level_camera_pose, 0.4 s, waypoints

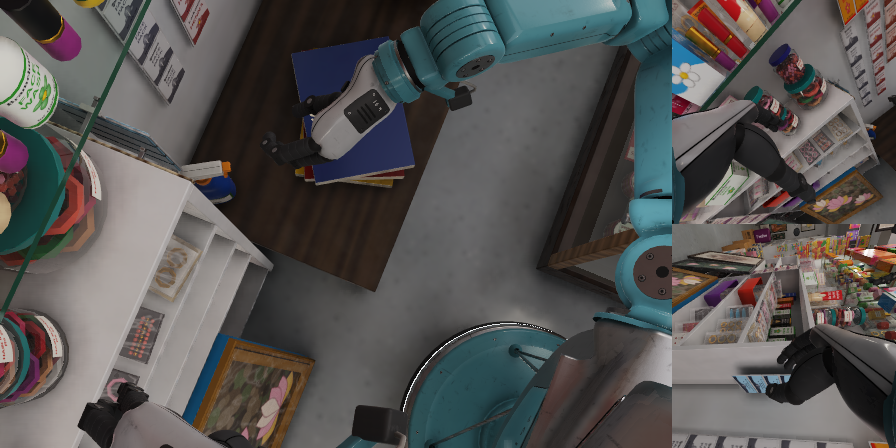R -50 830 222, -68 71 18, -49 -26 -83, 35, tips 15 22 124, 21 72 125, 4 72 125. L -99 556 -76, 0 100 0, 92 0 -38, 96, tips 15 12 123, 21 -106 124, 4 -106 125. Camera 1525, 0 99 13, 100 0 0
R488708306432571518451474417035t500500500i500500500m500500500 L475639231500600500592500462096t500500500i500500500m500500500

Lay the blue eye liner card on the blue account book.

R468716304418557502489488401035i500501500
